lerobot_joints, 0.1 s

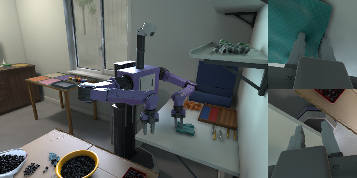R joints 145 80 35 131 -52 -102 111, 380 -306 111, 0 0 -100, -54 -84 0, 33. L joints 70 29 94 116 -84 -107 53, 413 20 17, 17 -6 -98, -90 -42 -13, 27. Torso joints 691. Base. Camera 842 -967 651, -62 71 -33, 75 67 2
{"right_j1.pos": 145.1, "right_j2.pos": 80.0, "right_j3.pos": 35.2, "right_j4.pos": 131.1, "right_j5.pos": -52.4, "right_j6.pos": -101.6, "right_j7.pos": 110.9, "right_grip.pos": 35, "left_j1.pos": 69.9, "left_j2.pos": 29.5, "left_j3.pos": 94.3, "left_j4.pos": 115.6, "left_j5.pos": -83.6, "left_j6.pos": -107.0, "left_j7.pos": 53.5, "left_grip.pos": 29, "t1.pos": 691.4, "forward.pos": 0.0, "left.pos": 0.0, "turn_left.pos": 0.0}

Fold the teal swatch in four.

{"right_j1.pos": 145.1, "right_j2.pos": 79.9, "right_j3.pos": 35.2, "right_j4.pos": 131.0, "right_j5.pos": -52.4, "right_j6.pos": -101.6, "right_j7.pos": 110.9, "right_grip.pos": 35, "left_j1.pos": 69.7, "left_j2.pos": 29.4, "left_j3.pos": 94.3, "left_j4.pos": 115.5, "left_j5.pos": -85.5, "left_j6.pos": -108.2, "left_j7.pos": 53.9, "left_grip.pos": 18, "t1.pos": 691.2, "forward.pos": 0.2, "left.pos": 0.0, "turn_left.pos": 0.0}
